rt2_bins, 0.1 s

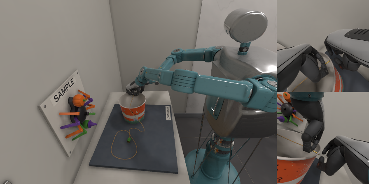R 631 -98 143, 44 37 -82, 89 -7 45, 3, tips 17 34 106, 18 61 108, 6 44 74. L 627 -57 151, -1 -12 -99, -100 8 0, 0, tips 18 -38 106, 19 -52 108, 7 -44 64. Base. Camera 461 717 686, 14 -83 -54, -99 -12 -7

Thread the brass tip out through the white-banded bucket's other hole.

0 128 129 128 128 128 128 247 128 128 128 128 128 128 128 128 128 128 126 128 128 128 128 255 128 128 128 128 128 128 128 128 128 128 128 128
